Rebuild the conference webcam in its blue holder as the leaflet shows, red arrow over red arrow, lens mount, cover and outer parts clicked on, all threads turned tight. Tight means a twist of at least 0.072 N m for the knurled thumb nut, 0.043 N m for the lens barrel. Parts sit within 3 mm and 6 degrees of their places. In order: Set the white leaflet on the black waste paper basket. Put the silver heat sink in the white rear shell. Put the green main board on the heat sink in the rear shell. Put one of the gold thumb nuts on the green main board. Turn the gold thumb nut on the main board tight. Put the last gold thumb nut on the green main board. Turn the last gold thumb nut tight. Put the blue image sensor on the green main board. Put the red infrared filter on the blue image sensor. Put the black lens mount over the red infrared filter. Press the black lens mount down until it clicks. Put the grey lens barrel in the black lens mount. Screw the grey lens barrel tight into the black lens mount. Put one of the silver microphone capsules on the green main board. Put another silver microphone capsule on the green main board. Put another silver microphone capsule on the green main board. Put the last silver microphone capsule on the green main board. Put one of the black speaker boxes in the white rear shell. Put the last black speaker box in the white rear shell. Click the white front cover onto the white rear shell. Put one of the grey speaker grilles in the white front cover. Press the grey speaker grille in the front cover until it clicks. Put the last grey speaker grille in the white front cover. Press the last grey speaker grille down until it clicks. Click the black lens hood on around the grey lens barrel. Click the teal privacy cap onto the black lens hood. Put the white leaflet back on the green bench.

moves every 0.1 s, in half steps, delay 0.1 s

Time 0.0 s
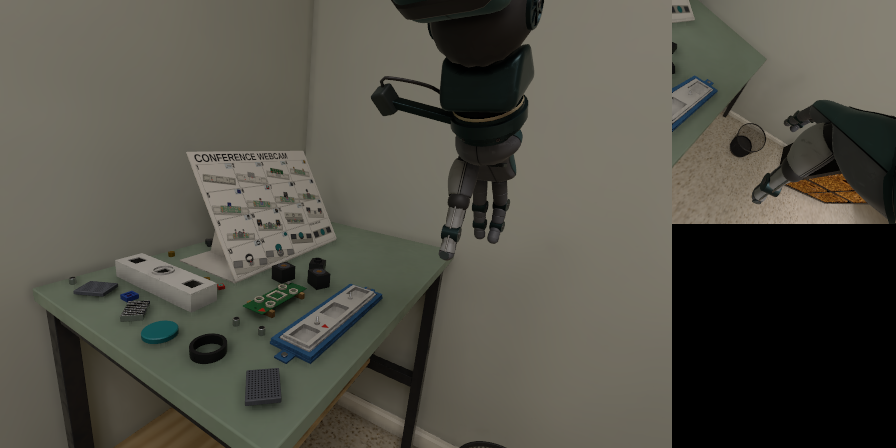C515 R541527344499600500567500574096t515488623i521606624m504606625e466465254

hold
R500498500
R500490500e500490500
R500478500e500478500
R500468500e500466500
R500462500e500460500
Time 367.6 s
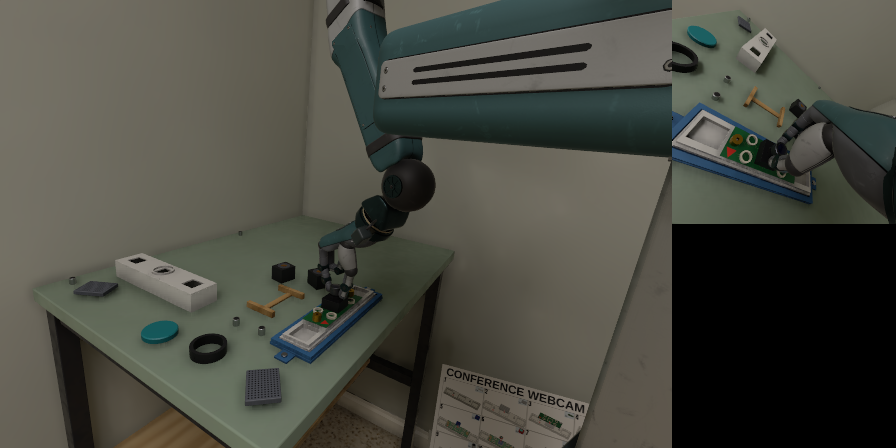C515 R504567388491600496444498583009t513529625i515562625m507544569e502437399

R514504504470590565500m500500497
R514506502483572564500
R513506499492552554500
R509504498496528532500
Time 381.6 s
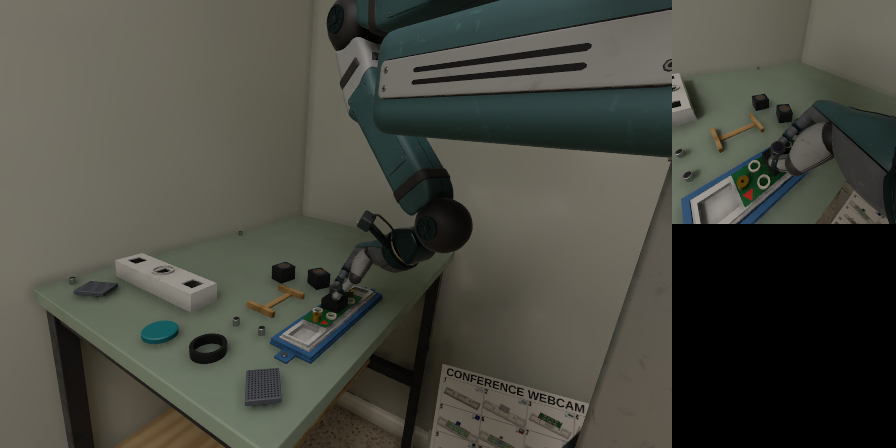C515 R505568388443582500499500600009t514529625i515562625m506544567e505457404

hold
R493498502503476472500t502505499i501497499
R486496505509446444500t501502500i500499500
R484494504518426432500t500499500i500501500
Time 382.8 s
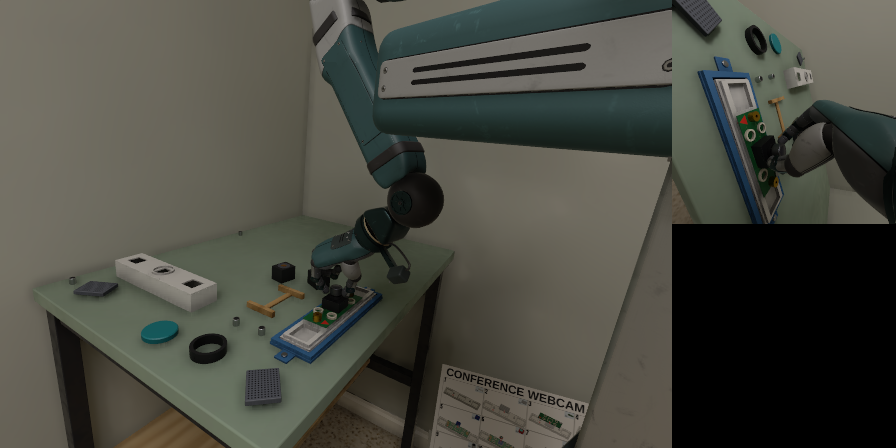C515 R504567388508588547402500517010t515528625i516564626m506543574e494443394

R497498510460544510500t500504499i500497499m500500497
R498496514441574521500
R501496513438590531500t501507499i500496499m500500497
R505498512446598541500m500500497
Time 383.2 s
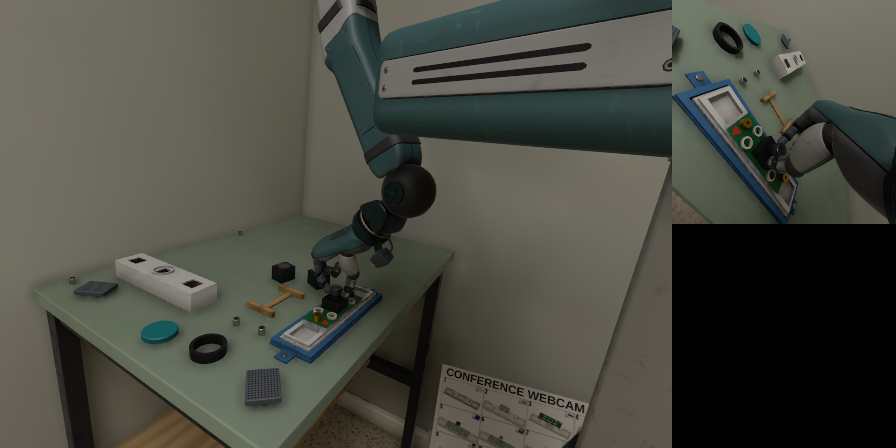C515 R504568388508599513418499557009t514528624i516562625m506543571e499436397

R510498511454598550500m500500497
R513502507462596558500m500500497
R514504502470590565500t501504499i500498499
R513504499481574563500t500501500i500499500m500500501
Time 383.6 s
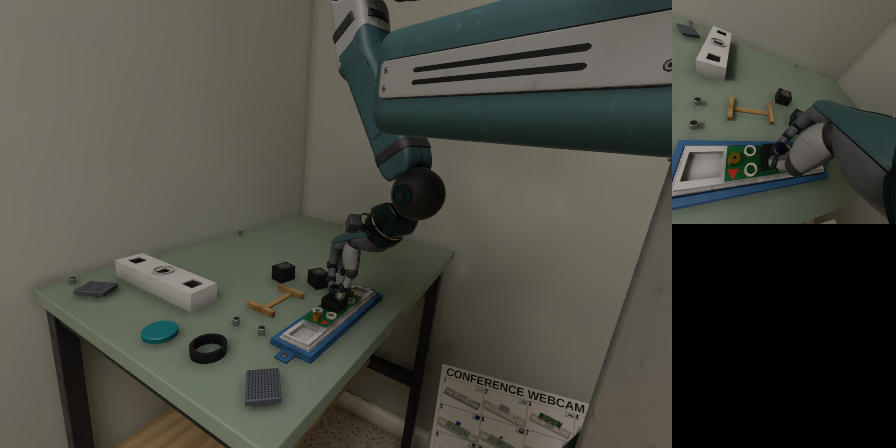C515 R505567389473596492467499595009t514529625i515562625m506544568e503440401

R511504499491548549500t500499500i500501500
R501500502501502502500t500496500i500503500
R493498504509458459500
R487496503517430436500
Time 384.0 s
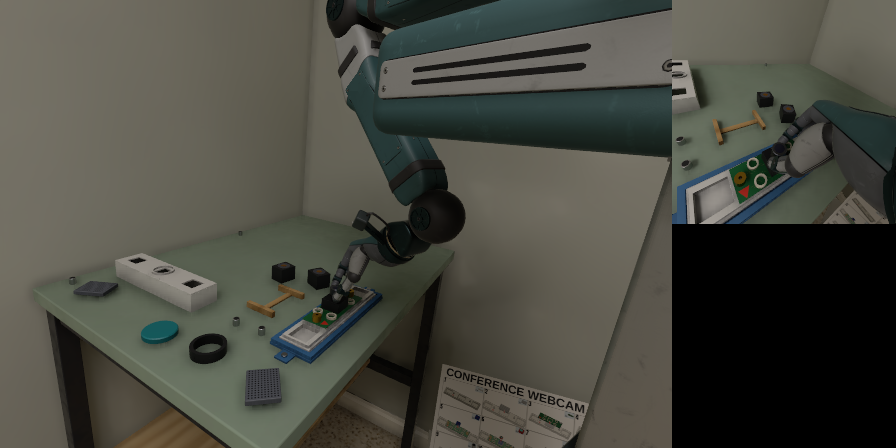C515 R505568389461592494481498598014t514525625i515565625m506544569e504448403

R488496499526414434500
R489496495536406441500
R490498491544402450500
R493500488553404458500i500501500m500500502
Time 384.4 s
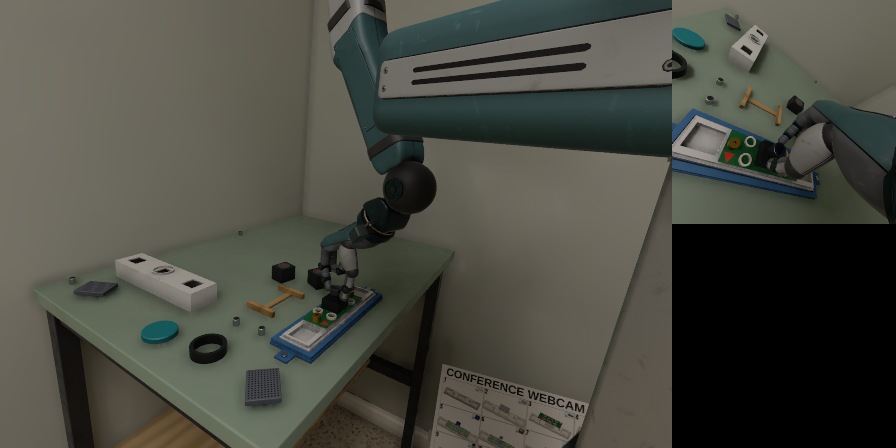C515 R504567389502600504429498570015t514525625i515565625m506544569e501437399

R498502485558410468500t501507500i500497501m500500505
R500504485558428478500
R501504490544452489500i500496500
R499500502502498501500t501503499i500498499m499500500
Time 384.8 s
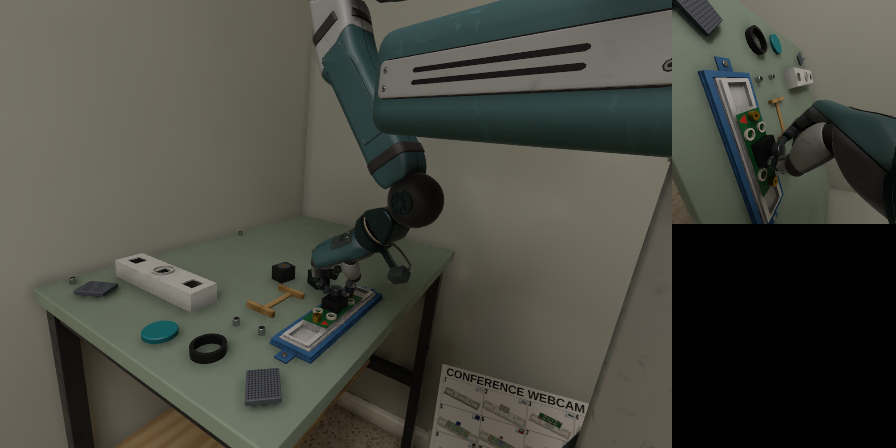C515 R504567388508588548401500517010t514528625i515563626m506543574e494443394

R497498510460544510500t501504499m499500500
R498496514440576523500i500498500
R503496513438590531500t501508498i500495499m500500499
R505498512446596541500m501500497
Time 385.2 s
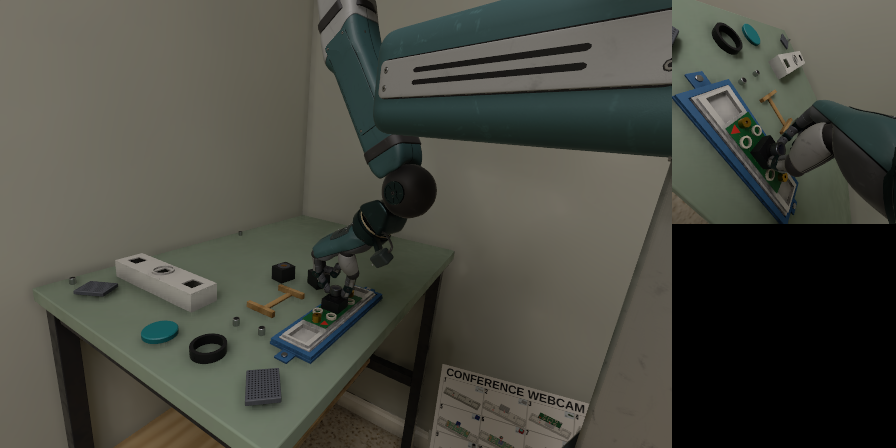C515 R504567388508599513418499557009t514528625i515562625m506544574e499436397

R508500510454598550500
R511502505461598560500i501495499m500500497
R514504504470590565500t503507499m500500497
R514504502482572561500m500500497
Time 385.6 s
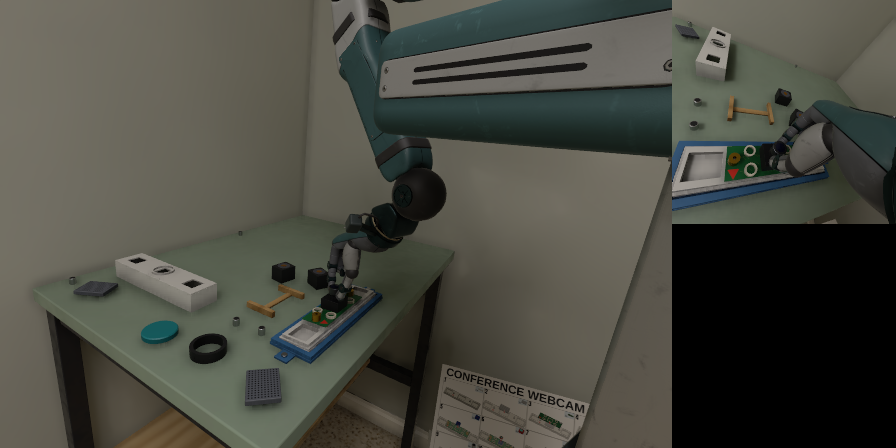C515 R505567388472596492468498595008t513530624i515562626m506544571e503441401

R511506499490552553500t504506499m500500497
R506504500496530532500
R504502501498512514500
hold
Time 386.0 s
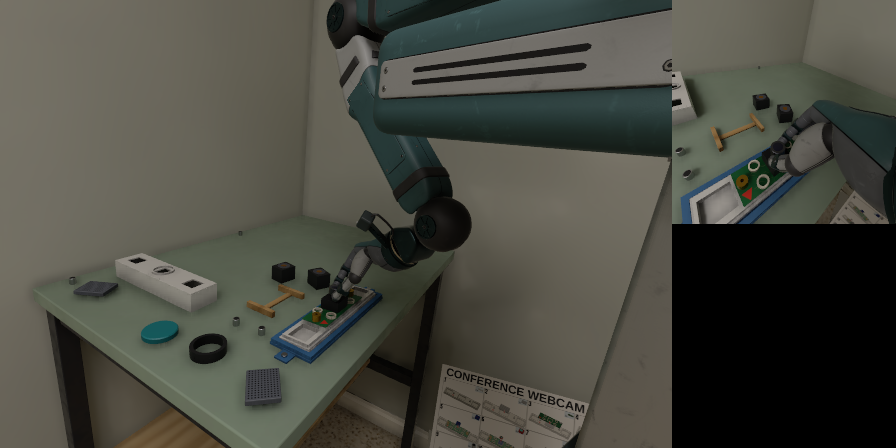C515 R505568388443582500500500600009t514529625i516562626m506544567e505457404

Rt501505499i500496499
R499500502502496494500t501504499i500497499
R493498504504474470500t500501500i500499500
R488496505508448446500t500499500i500501500
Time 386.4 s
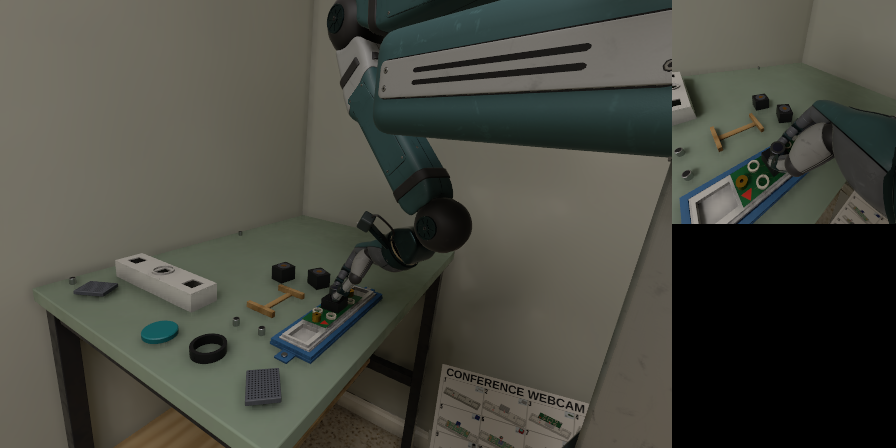C515 R506568388446584498496499600009t514528625i515561626m506544567e505457404

R485494502517428434500t500498500i500504500
R486496498526412434500t500496500i500506500
R487496494536406441500
R490498491544404450500t500498500i500504500m500500501
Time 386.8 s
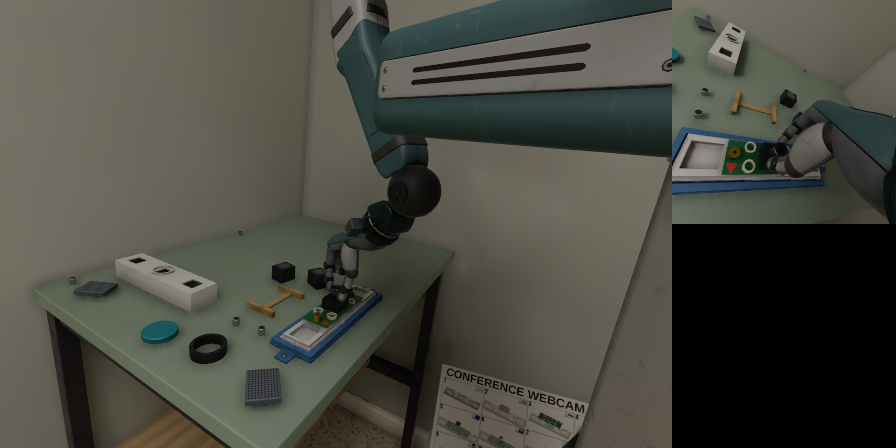C515 R504568389497600500435498576016t514524625i516567626m506544567e501436399

R493502488553404458500t501501500m500500502
R496504484559410466500t501508500i500494500m500500507
R500504485558426478500t501507499i500495499m500500505
R501502490544452489500t500506500i500495500m500500504
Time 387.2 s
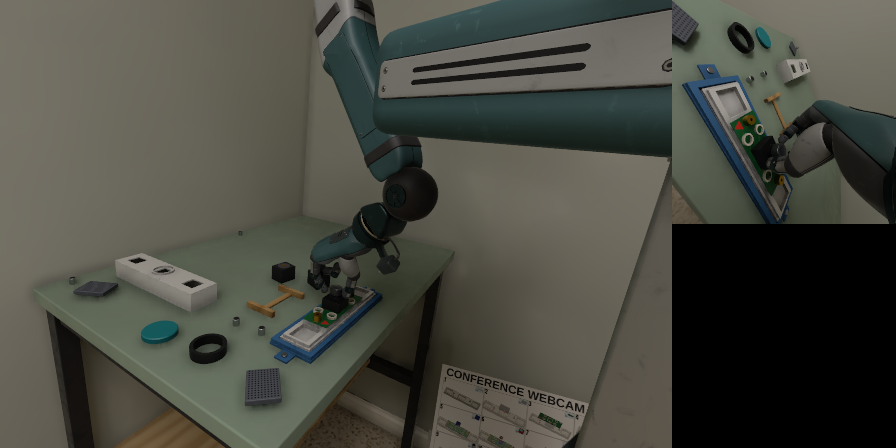C515 R504568388509589544402500521011t515528625i516564626m506544573e494444394

R499500502502500501500t500504499i500498499
R497498510460544510500t500506498i500496499m500500498
R498496514440574523500m500500497
R501496513438590531500t501508498i500496499m500500497
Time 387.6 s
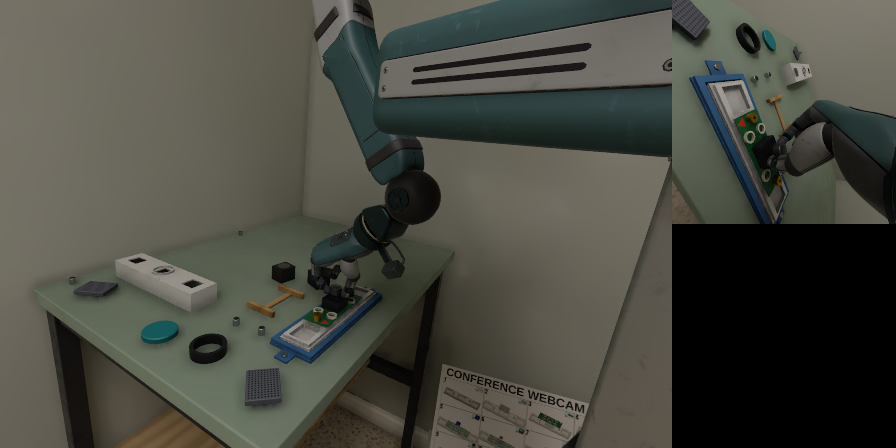C515 R504568388510596526409498542009t514529624i516562625m507544572e497438395

R505498512446596541500m500500497
R510498511454598550500m500500497
R513502506461598560500m500500497
R514504504470590565500t502505499
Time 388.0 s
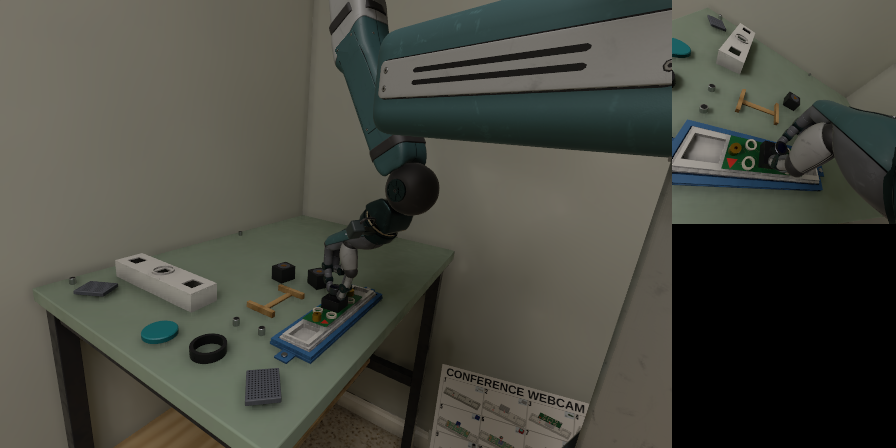C515 R505568388478597492460498592008t514530624i515562625m507544568e503441401

R514504502482572561500t500501500i500499500m500500501
R511504499492548547500t500499500i500501500m500500502
R500502500501502502500t500497500i500503500
R493498504509458457500i500503500
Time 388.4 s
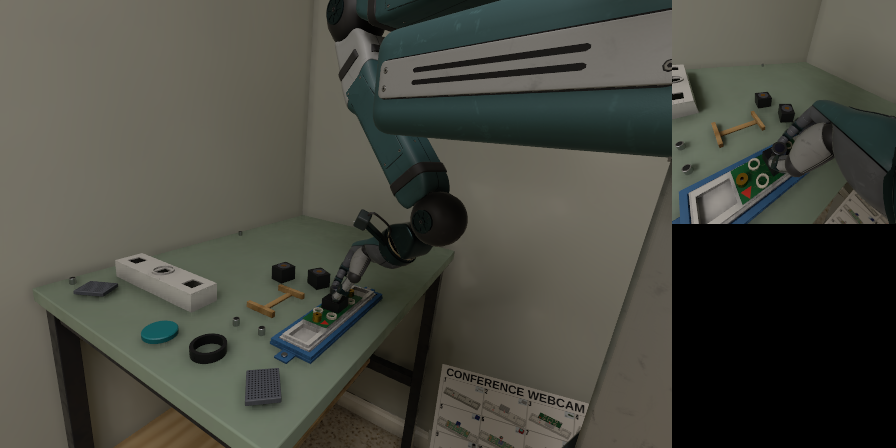C515 R505568388451587496491500600011t514528624i515564625m507544569e504452404

R487494503519428437500t500498500
R488494499526412434500
R489496495536406441500
R490498491544404450500
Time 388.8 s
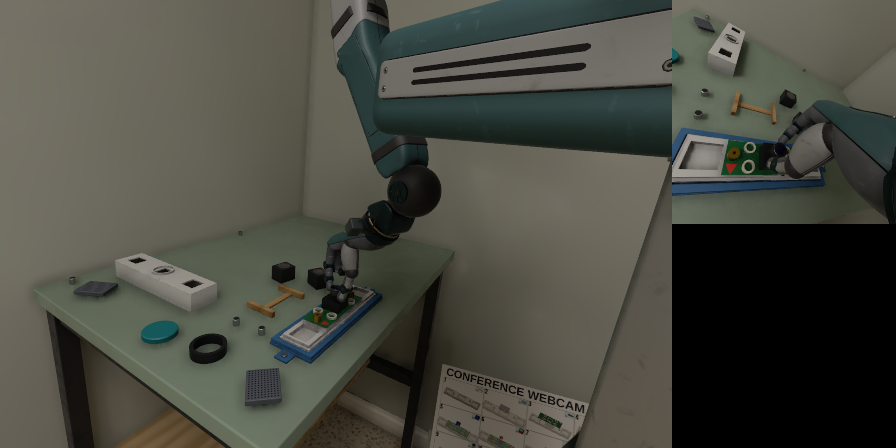C515 R504567389492600497443498582014t514525625i515566625m507544570e502438400

R493502488553406458500
R496504484559410466500t501507500i500496500m499500505
R500504485558426478500t501505499i500497499m499500504
R501504490544452489500t501507499i500496499m499500500
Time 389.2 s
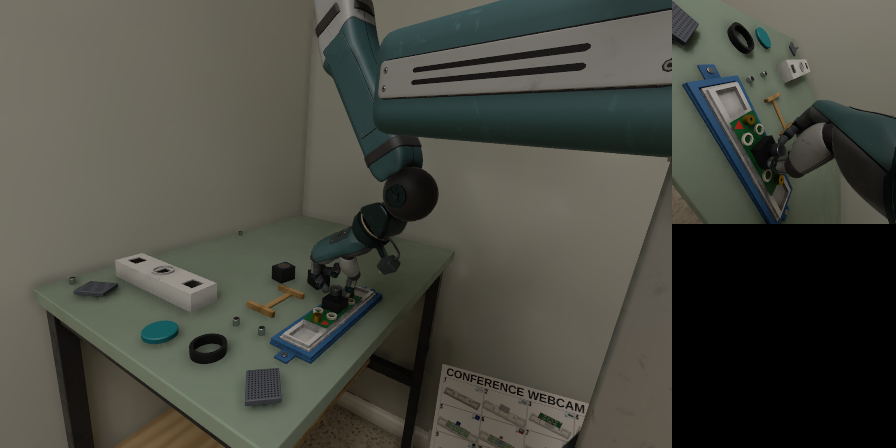C515 R504568388509589544402500521010t515528625i515563625m506544573e494444394

R499500502502500501500t501507498i501496499m500500497
R497498510460544510500
R498496514441574521500m501500497
R501496513438590531500m500500497
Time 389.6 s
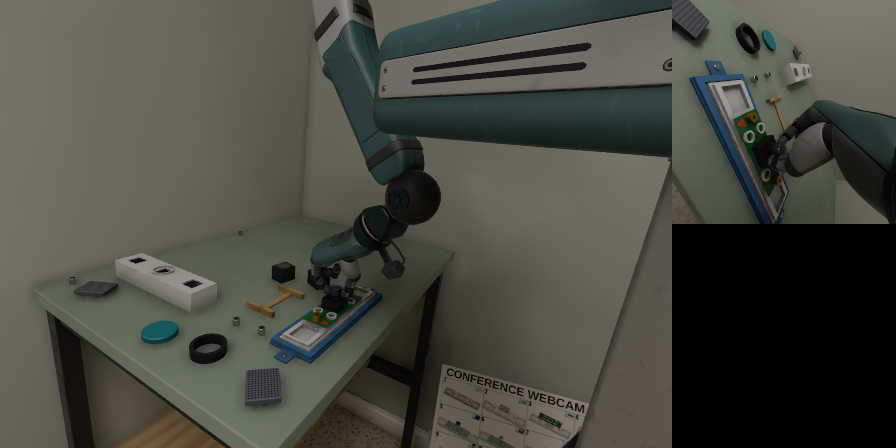C515 R504568388510596526409499542009t514529624i516562625m506544570e497438395

R505498512446598541500m500500497
R510500511454600550500
R513502507462596558500i500497499
R514504504470590565500
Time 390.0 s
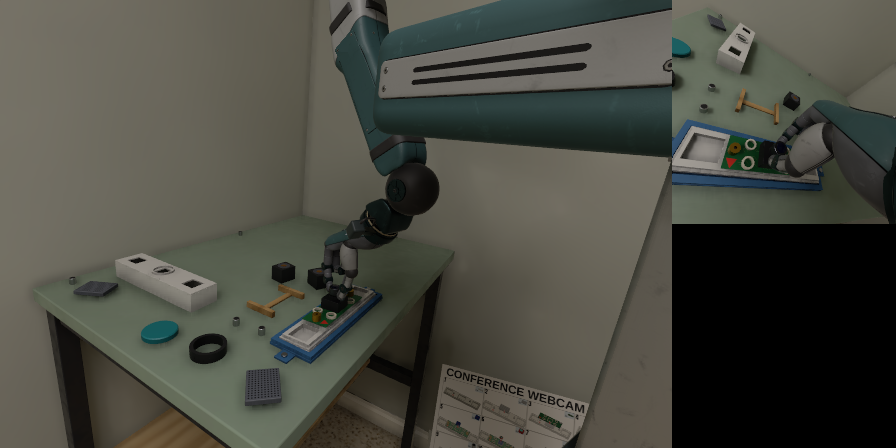C515 R505568389485599494452499588009t514529624i516562625m506544567e502437400

R513504499481572563500
R511504499492552554500
R508504500498528532500
hold
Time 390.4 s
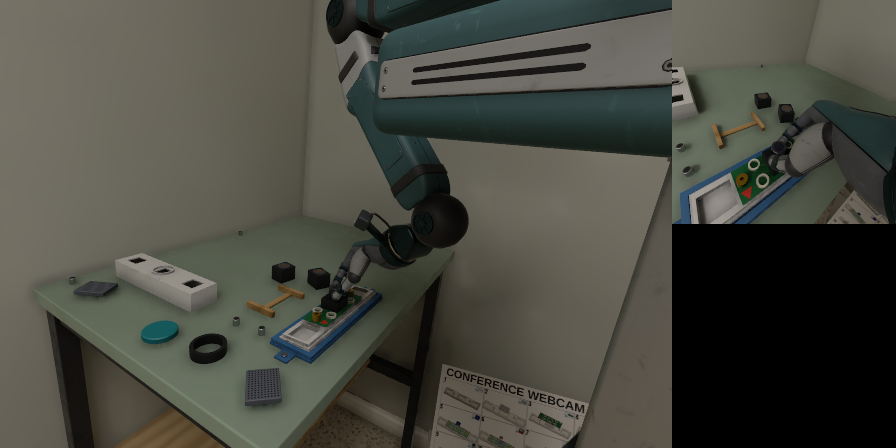C515 R505568388443582499499500600008t514530624i516563625m506544567e505457404

hold
Rt503505499m500500499
R499500502502496494500t502504500i500497500
R493498502504474470500t500501500i500499500m500501500
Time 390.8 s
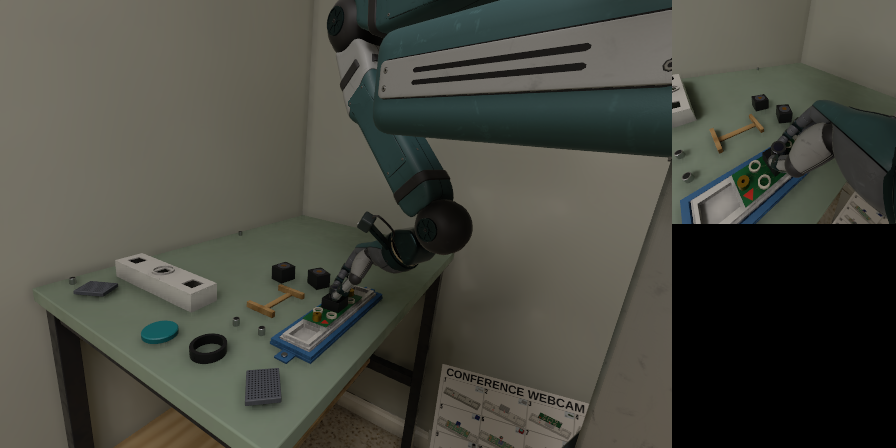C515 R505568389444583500499499600009t515529624i516562625m506544566e505457404

R489496503508450446500t499499500i500501500m500500501
R485494502517428434500t499498500i500503500
R486496498526412434500
R487496494536404441500t499500499
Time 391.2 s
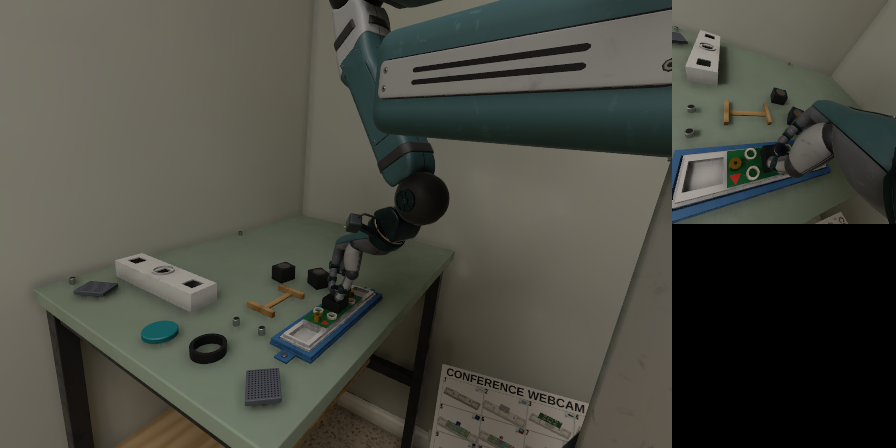C515 R505568389486599494451498587013t515526625i516565625m506544567e502439401

R490498491544402450500
R493500488553404458500
R495504486559410466500t501500500i500497500m500500507
R499504487558428478500
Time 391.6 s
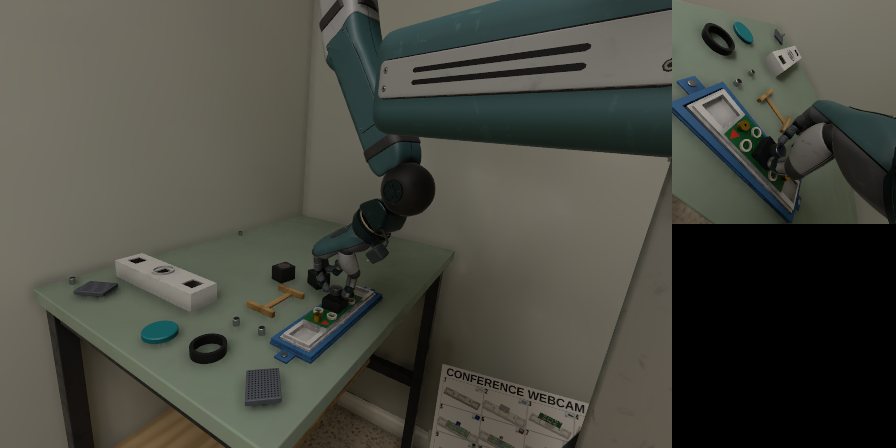C515 R504568388511594533406499533013t514526624i516565625m506543569e496440395

R501504490544452489500i500501500
R500500500502498501500t501505499i500497499m500500501
R498498508460544510500t500506499m500500497
R501496513441574521500t500506499i500496499
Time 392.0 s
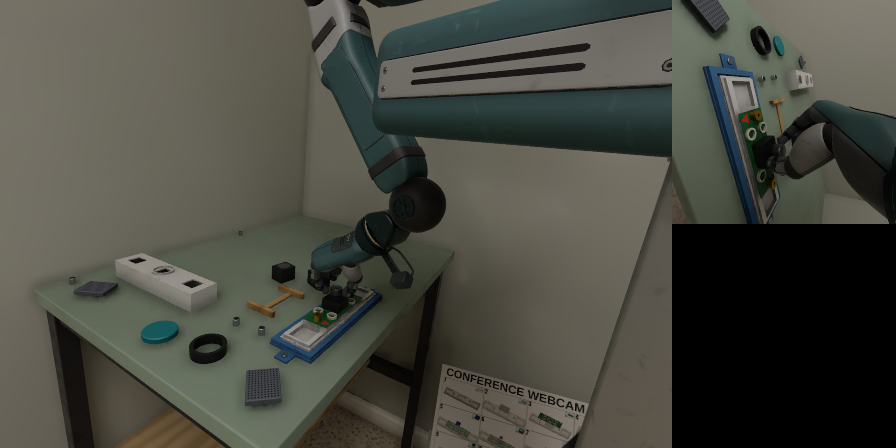C515 R504568388510592538404499528011t515527624i516562625m506544573e495442394

R503496513438590531500m500500497
R505496512446596541500m500500497
R508498508454596548500m500500497
R513502506464596559500t502504500m500500497
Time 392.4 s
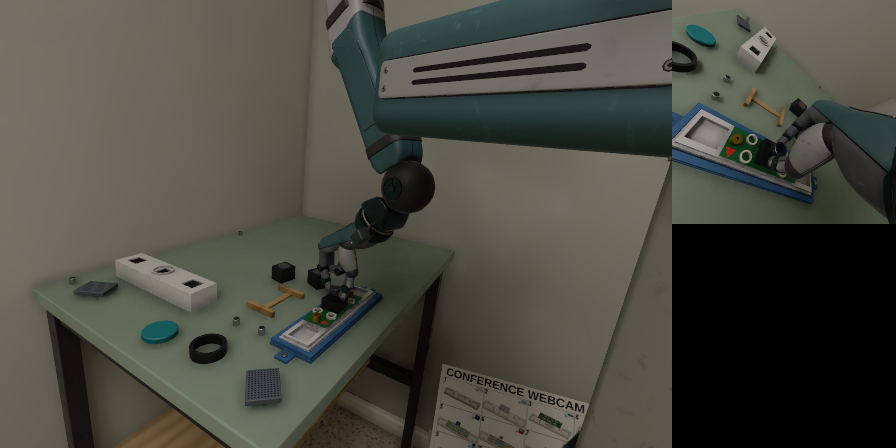C515 R504568388491599495445499583010t514528624i516562624m507544569e502437400

R515504504472590565500
R515504500484572562500t500501500i500499500m500500501
R511504499492546547500t500499500i500501500
R500502500501502502500t500498499i500502500
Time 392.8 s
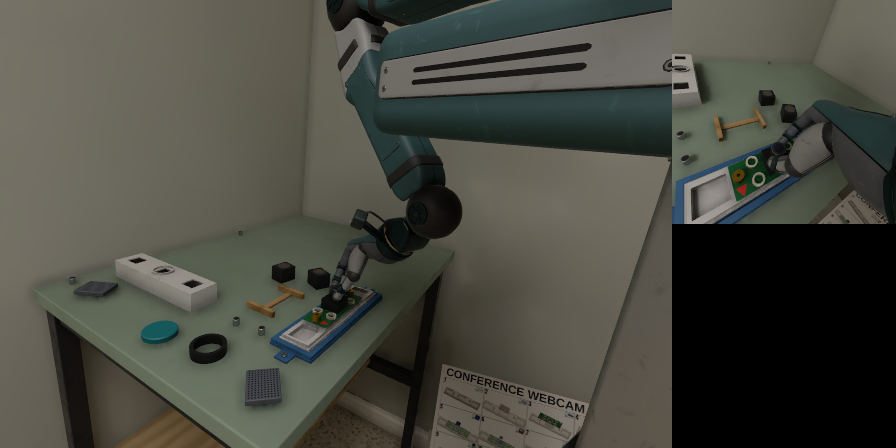C515 R505568388451587496492500600010t514528624i516562625m507544568e504450403

R491498504509458457500
R487496503519428437500
R488496499526412434500
R489496495534406441500
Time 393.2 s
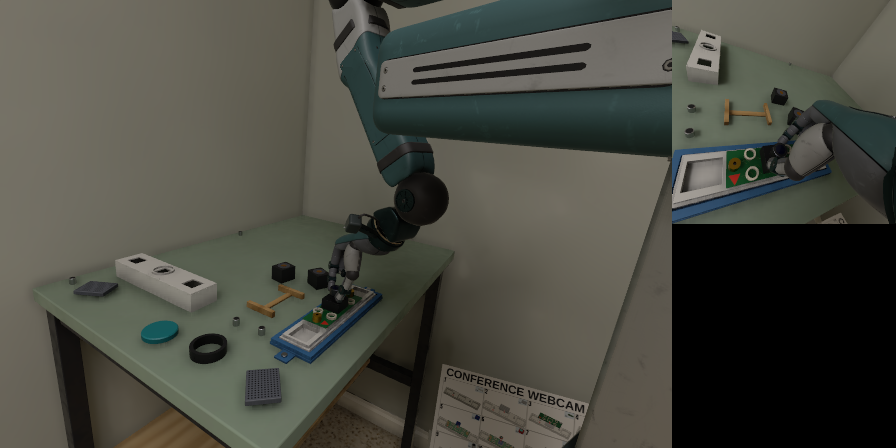C515 R504568389480598493458498591014t514525624i516563625m507544569e503443402

R490498491544404450500t499501500
R493500488554404459500
R496502484561410466500t501504501i500498501m500500505
R500504485556428478500
